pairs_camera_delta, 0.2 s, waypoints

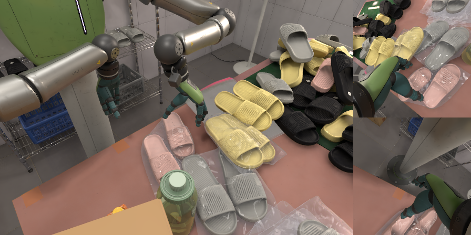R -213 -15 751, 24 92 30, -53 -13 84, 94, tips 15 -8 124, 21 101 126, 4 101 126, -12 102 122, -28 101 104. L 19 3 703, -31 75 59, -95 -20 -25, 93, tips 15 7 124, 21 -101 126, 4 -101 126, -12 -102 122, -28 -101 104. Camera 647, 1 -72 -70

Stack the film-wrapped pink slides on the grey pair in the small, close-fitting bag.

R: position x=+19 y=+20 z=+35 rotation rx=-2.2 ry=-14.4 rz=-17.1 grip=-1 thumb thumb_x=+0 thumb_y=+1 thumb_z=+0 index index_x=+0 index_y=+1 index_z=+0 ring ring_x=+0 ring_y=+0 ring_z=+0 little little_x=+0 little_y=+0 little_z=+0 | L: position x=-6 y=+19 z=+23 rotation rx=+0.0 ry=-4.3 rz=-0.9 grip=-1 thumb thumb_x=+0 thumb_y=+0 thumb_z=+1 index index_x=+0 index_y=-1 index_z=+0 ring ring_x=+0 ring_y=+0 ring_z=+0 little little_x=+0 little_y=+0 little_z=+0
